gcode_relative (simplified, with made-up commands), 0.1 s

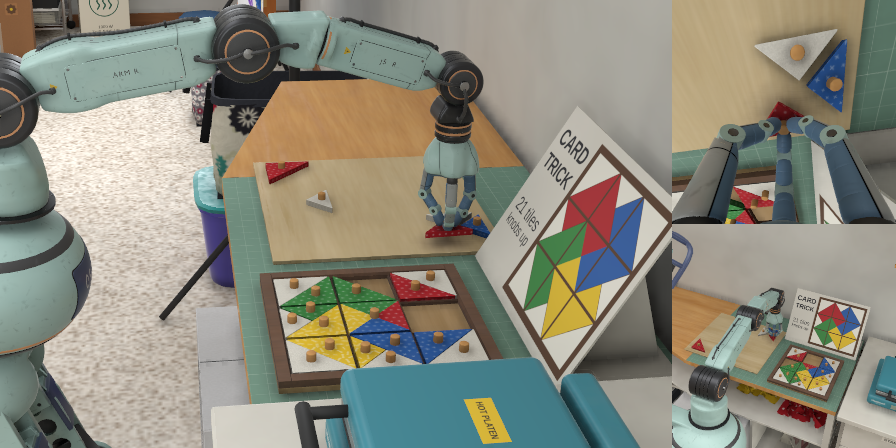R 696 30 49, 0 0 -100, 77 -64 0, 8, tips 0 -12 146, 10 6 147, -9 6 146. Base. Camera 249 -1655 842, 14 90 -42, 99 -14 2

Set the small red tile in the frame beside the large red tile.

G91 G1 X-4.2 Y-4.9 Z9.4 A0.0 B0.0 C2.7 S0.0
